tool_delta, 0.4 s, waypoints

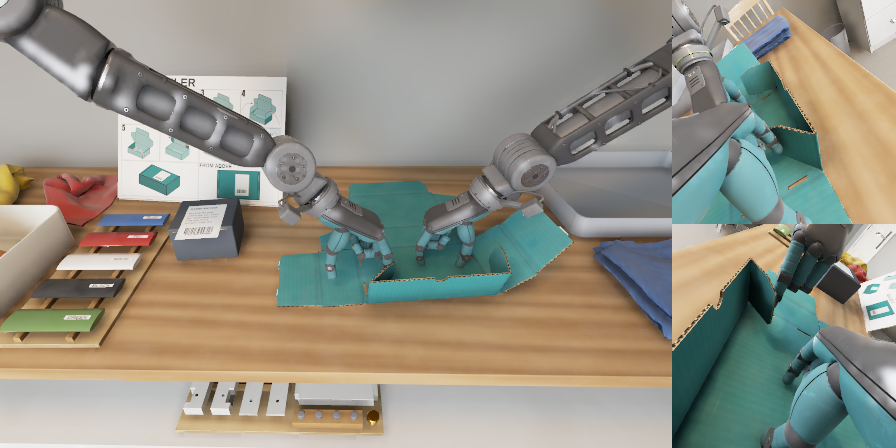R 188 454 554, -1 100 -1, -99 -1 10, 35, tips 15 12 124, 15 81 126, 6 44 74, -10 40 66. L 33 422 492, 0 100 -1, -100 0 -8, 51, tips 15 -2 124, 14 -91 125, 6 -44 75, -10 -40 66. Base. Camera 471, -1 55 83, 100 1 0

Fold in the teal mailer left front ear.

R499499512503499500513t501496500i501519498m500500499r500500500 L527484500500500500501t500500500i500498500m500500500r501500500 B500500500
